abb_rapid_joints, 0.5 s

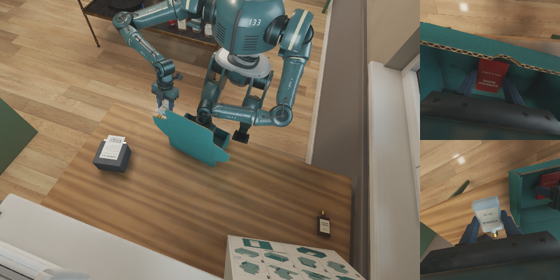R joints 68 54 -84 123 62 -84 72, 404 -197 875, 21 -1 -98, 3 100 0, 47. L joints 53 14 -82 91 45 -86 73, 426 -2 765, 18 0 -98, 5 100 1, 55. Torso joints 393. Base. Camera 926 245 1722, -47 -19 -86, -44 90 4
T_ROB_R: MoveAbsJ [68.4,53.9,-83.6,123.3,61.8,-83.7,71.5], vmax, fine, tool0;
T_ROB_R: g_MoveTo 47.0;
T_ROB_L: MoveAbsJ [53.5,13.9,-82.4,91.1,44.8,-86.0,72.8], vmax, fine, tool0;
T_ROB_L: g_MoveTo 54.8;
Set_torso [392.7];
Set_base [0.0,0.0,0.0];

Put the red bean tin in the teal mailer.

T_ROB_R: MoveAbsJ [68.4,53.9,-83.5,123.3,61.9,-83.8,71.6], vmax, fine, tool0;
T_ROB_R: g_MoveTo 37.2;
T_ROB_L: MoveAbsJ [53.3,13.9,-82.3,90.9,44.6,-85.6,72.6], vmax, fine, tool0;
T_ROB_L: g_MoveTo 45.0;
Set_base [0.1,-0.1,0.0];
